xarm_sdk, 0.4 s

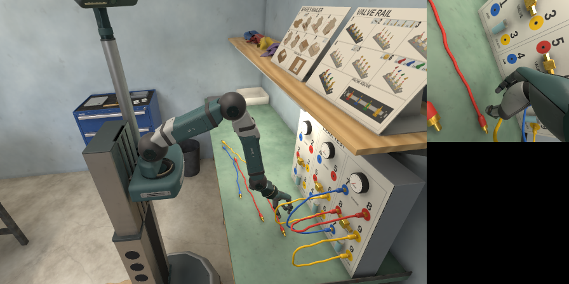R 593 -52 58, 12 -32 -94, 94 33 0, 22, tips 15 21 124, 15 73 125, 7 43 74. Base. Camera 264 -769 909, 3 86 -52, 100 -7 -6
arm.set_servo_cartesian([593.4, -52.2, 58.0, 179.7, 20.1, 109.1])
arm.set_gripper_position(195)
arm.move_thumb(15.1, 21.1, 124.4)
arm.move_index(15.3, 72.9, 125.1)
arm.move_middle(6.5, 43.2, 74.1)
base.move(0.0, 0.0, 0.0)

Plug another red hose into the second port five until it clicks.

arm.set_servo_cartesian([576.0, -69.5, 33.9, 179.8, 20.0, 107.0])
arm.set_gripper_position(101)
arm.move_thumb(15.2, 28.9, 124.4)
arm.move_index(15.4, 65.9, 125.1)
arm.move_middle(6.5, 44.1, 73.5)
base.move(0.2, 0.0, 0.0)
